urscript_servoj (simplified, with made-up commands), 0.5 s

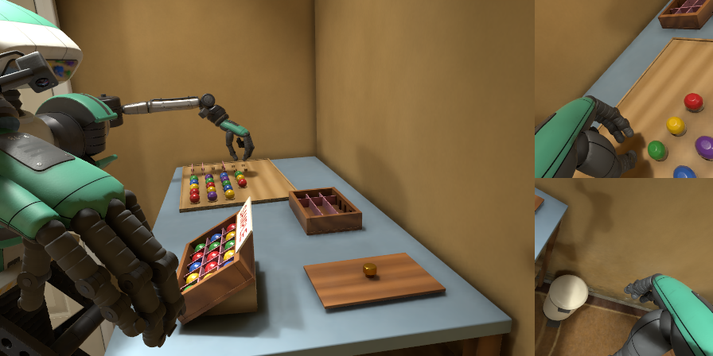R joints 114 82 -75 108 -97 81 -154, 519 -377 216, 0 0 -100, 100 0 0, 96, tips 15 -12 123, 21 106 124, 4 106 125, -13 107 122, -28 104 102. L joints 93 119 -82 88 117 -57 -36, 336 670 83, 3 -2 -100, -100 -3 -3, 17, tips 15 -31 124, 24 -63 126, 6 -63 125, -10 -40 67, -21 -39 60. Torso joints 170. Base. Camera 700 -593 377, -20 94 -28, 98 19 -5
right: servoj([1.9967, 1.4289, -1.3146, 1.8785, -1.6847, 1.4166, -2.6911])
right: rq_move(0)
right: set_thumb([0.015, -0.012, 0.123])
right: set_index([0.021, 0.106, 0.124])
right: set_middle([0.004, 0.106, 0.125])
right: set_ring([-0.013, 0.107, 0.122])
right: set_little([-0.028, 0.104, 0.102])
left: servoj([1.6171, 2.0783, -1.4274, 1.5301, 2.0483, -0.9936, -0.6271])
left: rq_move(211)
left: set_thumb([0.015, -0.031, 0.124])
left: set_index([0.024, -0.063, 0.126])
left: set_middle([0.006, -0.063, 0.125])
left: set_ring([-0.010, -0.040, 0.067])
left: set_little([-0.021, -0.039, 0.060])
set_torso([0.170])
set_base([0.000, 0.000, 0.0000])

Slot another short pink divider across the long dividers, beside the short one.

left: servoj([1.5886, 2.1714, -1.4969, 1.3957, 2.0244, -0.9090, -0.5368])
left: rq_move(210)
left: set_middle([0.007, -0.063, 0.126])
left: set_ring([-0.010, -0.041, 0.066])
set_base([0.000, 0.000, 0.0001])
